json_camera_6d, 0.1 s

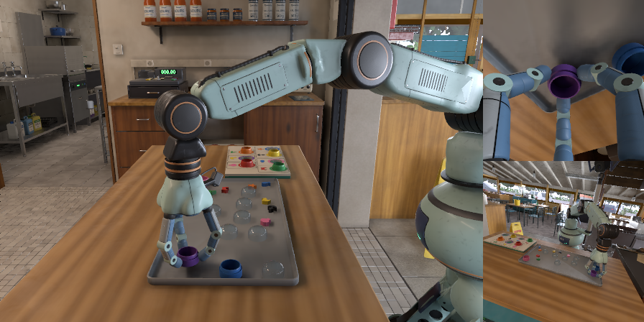R -97 165 667, 0 96 29, 44 26 -86, 35, tips 0 -25 146, 22 13 146, -23 13 146. Base. Camera 389, -1 -96 -30
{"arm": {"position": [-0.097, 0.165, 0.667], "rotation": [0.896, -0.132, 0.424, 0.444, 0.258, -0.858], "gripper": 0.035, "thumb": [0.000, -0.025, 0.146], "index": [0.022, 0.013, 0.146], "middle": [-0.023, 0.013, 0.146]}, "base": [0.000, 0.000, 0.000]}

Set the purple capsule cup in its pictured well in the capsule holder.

{"arm": {"position": [-0.094, 0.132, 0.673], "rotation": [0.896, -0.133, 0.423, 0.444, 0.258, -0.858], "gripper": 0.021, "thumb": [0.000, -0.018, 0.144], "index": [0.013, 0.008, 0.143], "middle": [-0.014, 0.008, 0.143]}, "base": [0.000, 0.000, 0.000]}
